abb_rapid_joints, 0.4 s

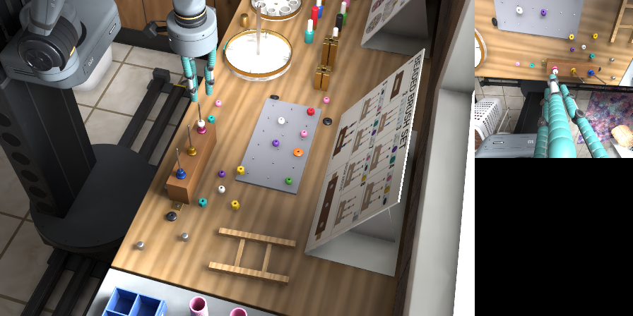R joints 58 -65 14 103 -21 75 -62, 469 -91 193, 1 0 -100, 75 -66 0, 28. Torso joints 671. Base. Camera 838 -956 1122, -19 59 -78, 96 29 -2
MoveAbsJ [58.0,-65.3,13.5,102.6,-20.8,74.7,-62.2], vmax, fine, tool0;
g_MoveTo 27.5;
Set_torso [671.5];
Set_base [0.0,0.0,0.0];

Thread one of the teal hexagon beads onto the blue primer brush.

MoveAbsJ [55.0,-71.6,18.2,110.9,-15.8,59.5,-39.2], vmax, fine, tool0;
